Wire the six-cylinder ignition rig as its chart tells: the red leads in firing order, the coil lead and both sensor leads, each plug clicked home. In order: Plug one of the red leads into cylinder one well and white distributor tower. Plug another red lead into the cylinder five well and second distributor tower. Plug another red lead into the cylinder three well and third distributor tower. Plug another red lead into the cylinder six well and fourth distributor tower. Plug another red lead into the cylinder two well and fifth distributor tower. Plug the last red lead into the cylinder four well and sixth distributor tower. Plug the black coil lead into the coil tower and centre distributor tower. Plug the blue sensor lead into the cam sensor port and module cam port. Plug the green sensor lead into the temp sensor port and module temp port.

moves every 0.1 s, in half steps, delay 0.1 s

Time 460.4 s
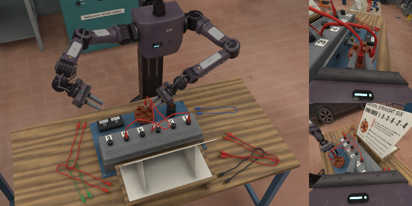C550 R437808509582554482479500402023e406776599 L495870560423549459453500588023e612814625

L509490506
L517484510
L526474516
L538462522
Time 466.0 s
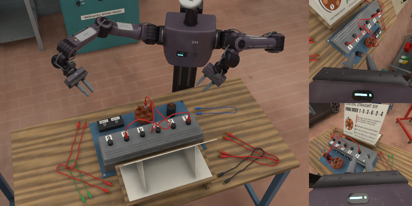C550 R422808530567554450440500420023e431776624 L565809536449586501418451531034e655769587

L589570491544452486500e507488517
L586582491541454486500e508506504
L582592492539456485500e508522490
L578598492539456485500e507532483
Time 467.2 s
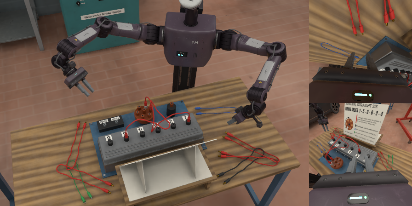C550 R422808529567554450440500420023e431776624 L610874531460587529433494426034e659789580

L526560499510484493500
L517538500505490497500
L508516501502496499500
hold
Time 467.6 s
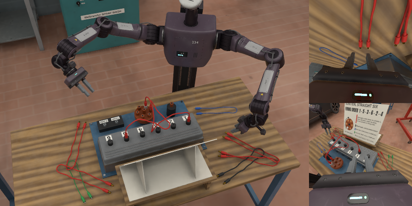C550 R422808530567554450440500420023e431776624 L614884530460586530439500421034e658793578

hold
hold
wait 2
L498498501
hold
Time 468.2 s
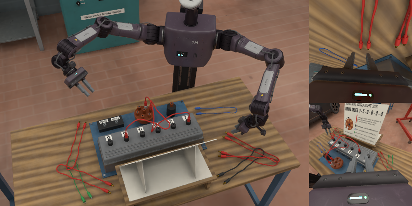C550 R422808530567554450440500420023e431776624 L614883530460587530439500421034e658793578

hold
hold
L501508504501498502491
L500518507503496505500
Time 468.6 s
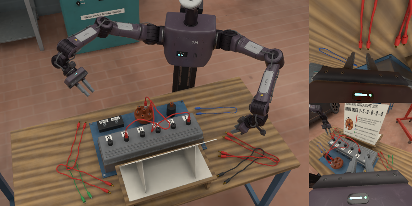C550 R422808530567554450440500420023e431776624 L613885530459586531440500420034e658794578

L499532508506494508500
L499544508507492510500
L497546510506492508500
L497540510505494507500
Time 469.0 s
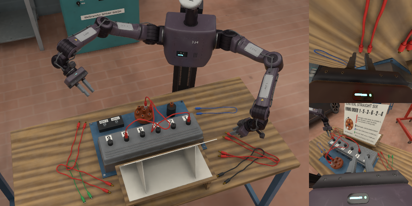C550 R422808529567554450440500420023e431776624 L613894532452582533444500417025e658799577

L497532507
L498524504
L500514503
L501508502
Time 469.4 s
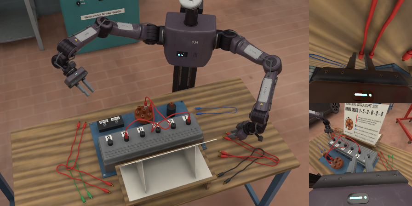C550 R422808530567554450440500420023e431776624 L612899532451581533445500417025e657803576

hold
hold
L501498502500500500475
hold
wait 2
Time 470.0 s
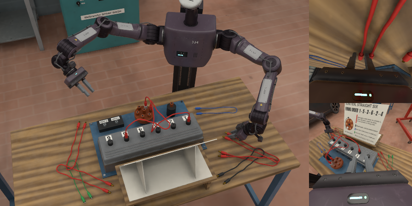C550 R422808530567554450440500420023e431776624 L612899532451581533445500417014e657803576

hold
hold
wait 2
R509484499500502500523 L502490503
R515468494500504500500 L502476503
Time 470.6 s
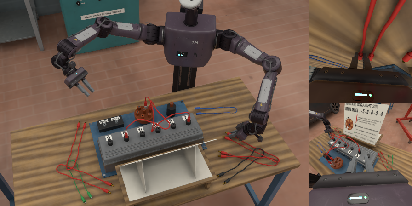C550 R422808529567554450440500420023e431776624 L612899532451581533445500417013e657803577

R524444488500506500500e507484503 L504458502498500504500
R531422481500508500500e513476498 L507440503496502508500
R540404477498512501500e521470488 L512418504490502517500
R548392474500514500500 L521400502482502527500
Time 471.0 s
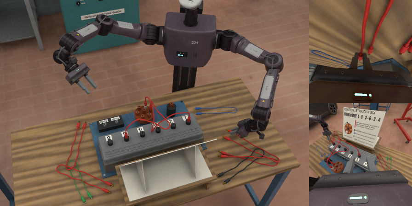C550 R428791525564554445435500424046e433771624 L613885532446579529444493417013e662798582

R556390475500514500500 L530388501471500535500
R564394477500512500500e526464492 L536382499463500538500
R571400482500512500500 L543378499455498534500
R577406488500512500500 L544376496450496526500
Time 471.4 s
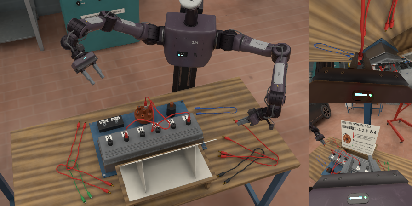C550 R442768519558555440428500431046e439762623 L621860531427568508451457424013e676797602

R585414492500512500500 L545378498446496513500
R591422497500510500500 L544380496443496503500
R599432502500510500500 L544384496444496493500
R602442507500508500500 L541390496445496485500
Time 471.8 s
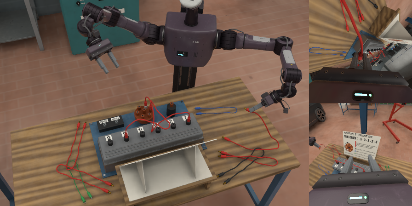C550 R463751518552555435422501437046e443757623 L631833530425562478455427449013e682804620

R607454513500506500500 L537402496451498478500
R609466516500506500500 L530418498461500479500
R593480518 L519444499473502482500
R573492517500502500500 L510466500484502487500
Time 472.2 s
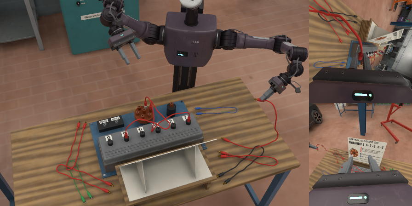C550 R484743520549556433420500441046e445755623 L638817530434563459445422470013e683806624

R563498517 L506472501488500489500
R561500518e503500498 L506474501489500491500e501488502
R560504519500500500500e504498499 L506478501491502491500e500482503
R559506522 L506480501490502490500e499484498
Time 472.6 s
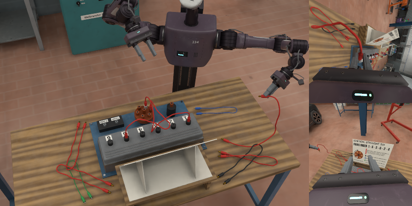C550 R498743523549556433419500441046e446755623 L640812529438564454439424477013e683805625

R561508521e502500499 L506474501488502489500e500484500
R560514519502502499500e506498491 L505476504491502491500e500484503
R559518522 L505480504491502491500e497486502
R562522522501500502500e503500493 L506478501491502491500e500486500
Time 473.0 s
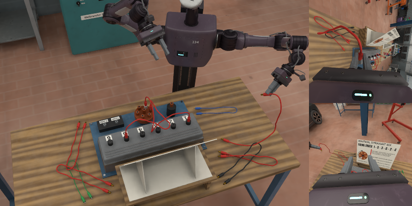C550 R512746527548557433418501442046e446755622 L642808529442565451433427483013e683802626

R566528525e508504480 L506476501490502490500e500484500
R581542531503500500500 L510476503488504486500e497484502
R593558535503498500500 L512468504486504483500e496476505
R594566537501498502500 L514460502485506481500e495460511
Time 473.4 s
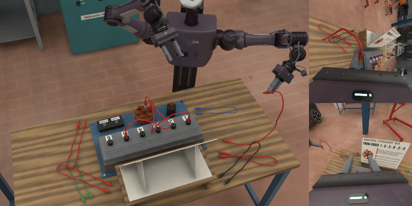C550 R530754532547558434418501442046e448755618 L644803529447566447426433490013e682797627

R590574537501500502500 L514454502483510475500e491436529
R582582538504500502500 L517444503478512469500e480410545
R577586537 L521434505476516463500e470398551
R570592534503498500500 L523428506475522457500e460400540
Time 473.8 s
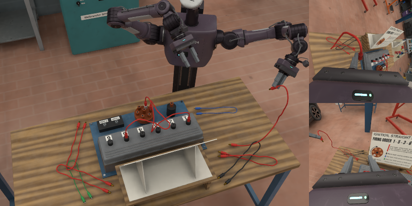C550 R550771540546560435418500442046e453754612 L648792529456569442414449505013e678779636

R565598533504498502500 L524424503474526452500e458414527
R561602531 L519426503477526453500
R557606529504500502500 L507434510480524458500
R548610527504500502500 L483452517485518469500
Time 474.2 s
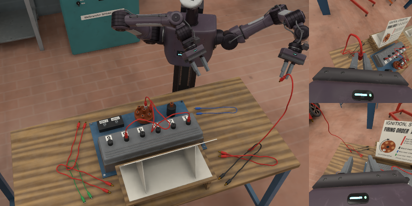C550 R564794546546562436419500442046e461755603 L653776529469571437406485529013e669762642

R541612527502500503500e549508458 L457468523491514480500
R534614528502500503500e553510458 L435484529495508489500
R530616525504500502500e556518454 L421496533
R523618523504502502500e554526452 L414502534
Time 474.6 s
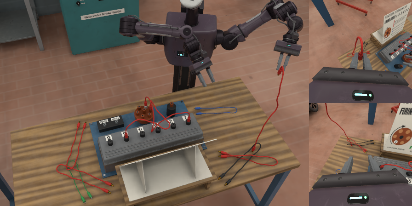C550 R574822552544565438418500442046e473757593 L640771535474571435407500538013e667761646

R517620520504502502500e556534454 L411502533
R508620519504500502500e551540454 L412502532
R503616518502500503500 L414502534
R503604518502500503500 L415504532
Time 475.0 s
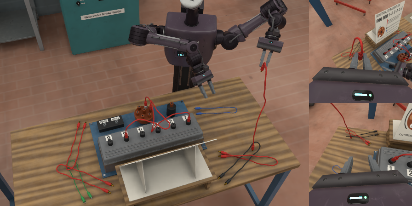C550 R577846555542568440418500443046e484766583 L624772541474571435407500537013e668762647

R502584513504500502500 L423508529
R500560510 L438516526
R500536507 L455526519
R501514504 L474538511
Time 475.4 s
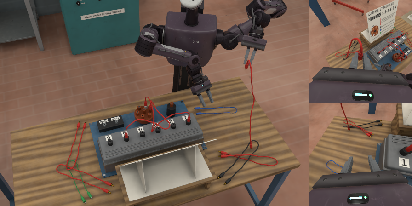C550 R578864558541569441418500443046e490773578 L608776547474571435407500537013e667762646

L487546506
L495550503
R497498502 L498550504
L498546504
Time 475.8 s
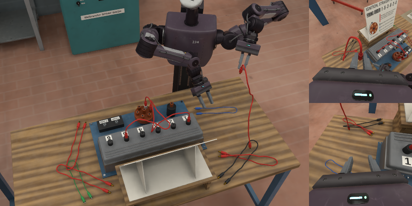C550 R578864558541569441418500443046e490774578 L606786547473571435407499538013e672768644

L497536502
L497524502
L498516504
hold
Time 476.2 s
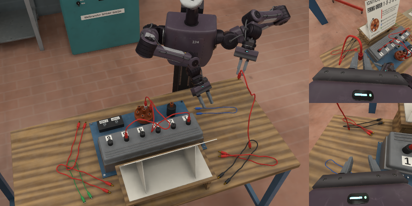C550 R578864558541569441418500443046e490774578 L606794547473571435407500538013e674771643

hold
hold
hold
hold
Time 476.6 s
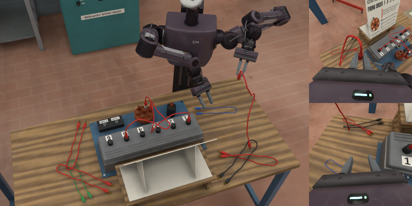C550 R578864558541569441418500443046e490774578 L606794547473571435407500538013e674771643

R496498501 L495498503
R494498502
hold
hold
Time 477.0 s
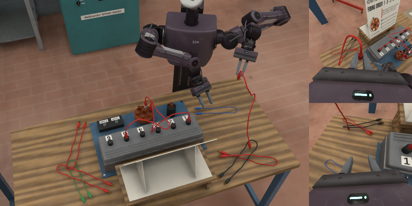C550 R577864558541569441418500443046e489774578 L606794547473571435407500538013e674771643

hold
hold
L498488504
L498476504
L497462502
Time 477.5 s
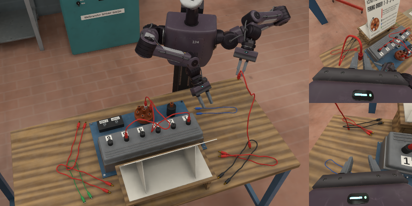C550 R577864558541569441418500443046e489774578 L606792547473571435407500538013e673770643

L497448502
L497434502
L498424504
L498422504
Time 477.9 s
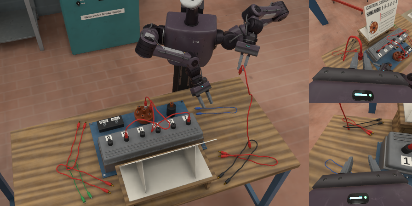C550 R577864558541569441418500443046e489774578 L606780547473571435407500538013e668762646

L497422502
L497422502
L498426504
L499436508e474474494
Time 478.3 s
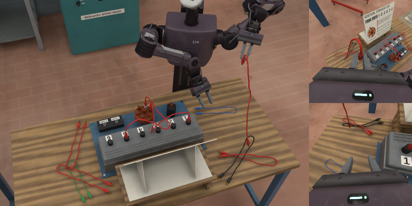C550 R577864558541569441418500443046e489774578 L606761547473572435407500538013e660753648

Re507494503 L501450512e486484488
L501470516e494492495
L502486520e500500503
L500506522
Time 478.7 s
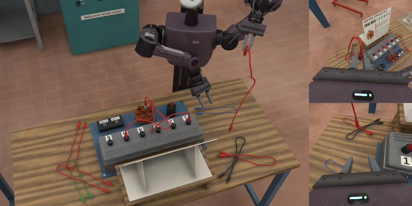C550 R577864558541569441418500443046e490773579 L606754550473571435407500538013e658751648

L498526518
L499546513
R498500501 L500564507e533534501
L499576506
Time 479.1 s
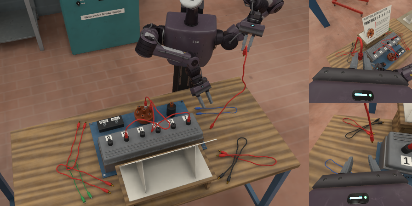C550 R577864558541569441418500443046e489773579 L607762553473571435407500538013e664758649

L498580504
L498582504
L498582504
L498574504
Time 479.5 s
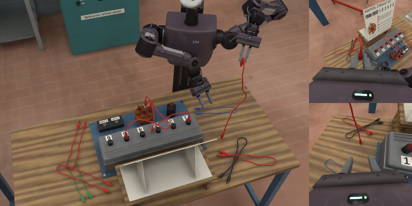C550 R577864558541569441418500443046e489773579 L607780553473571435407500538013e672769646

L497560502
L497542502
L498528504
L498512504
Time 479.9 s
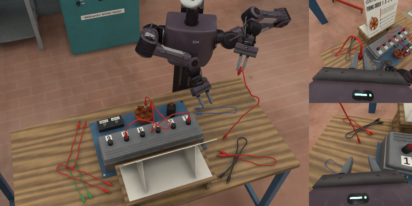C550 R577864558541569441418500443046e489773579 L607793553473571435407500538013e676776643

hold
hold
hold
hold
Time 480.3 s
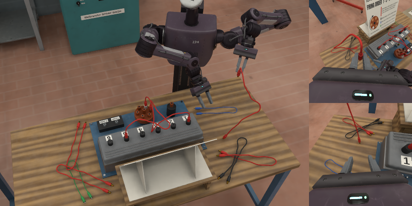C550 R577864558541569441418500443046e489773579 L607794553473571435407500538013e677776642

hold
hold
hold
hold
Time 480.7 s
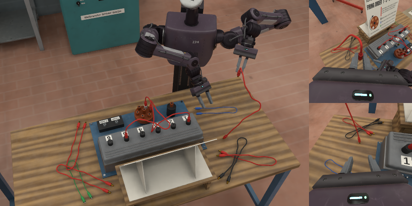C550 R577864558541569441418500443046e489773579 L607794553473571435407500538013e677776642

hold
hold
hold
hold
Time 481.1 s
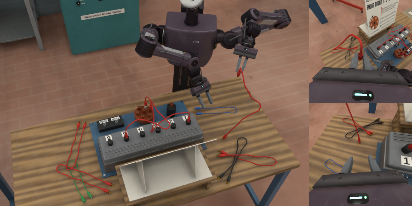C550 R577864558541569441418500443046e489773579 L607794553473571435407500538013e677776642

hold
hold
hold
R500484500
